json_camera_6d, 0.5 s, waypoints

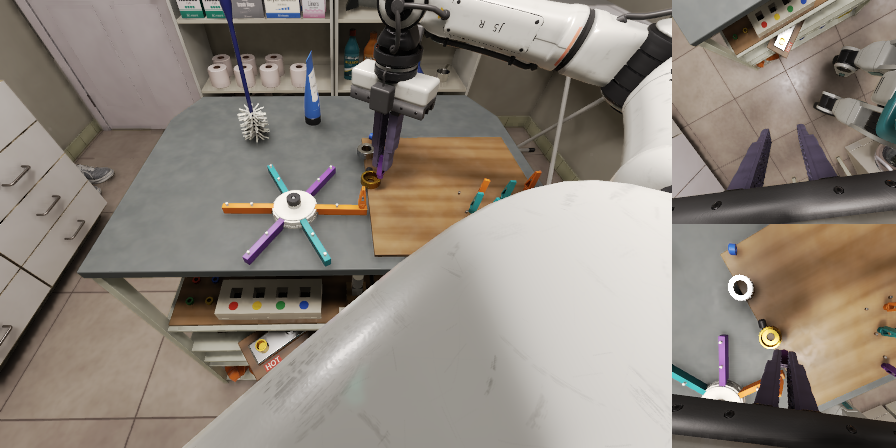R 90 -122 576, 1 64 77, 82 44 -38, 10. L -328 165 224, 0 64 77, 95 25 -21, 40. Base. Head -42 50. Camera 455, 0 -64 -77
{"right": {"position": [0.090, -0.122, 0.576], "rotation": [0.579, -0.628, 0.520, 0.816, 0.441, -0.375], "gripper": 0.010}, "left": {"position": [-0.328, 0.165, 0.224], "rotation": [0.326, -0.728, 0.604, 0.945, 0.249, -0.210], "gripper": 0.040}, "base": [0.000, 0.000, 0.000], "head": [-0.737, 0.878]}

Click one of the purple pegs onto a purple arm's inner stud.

{"right": {"position": [-0.021, -0.145, 0.579], "rotation": [0.529, -0.653, 0.542, 0.849, 0.407, -0.338], "gripper": 0.000}, "left": {"position": [-0.328, 0.165, 0.224], "rotation": [0.326, -0.728, 0.603, 0.945, 0.248, -0.211], "gripper": 0.040}, "base": [0.000, 0.000, 0.000], "head": [-0.735, 0.878]}
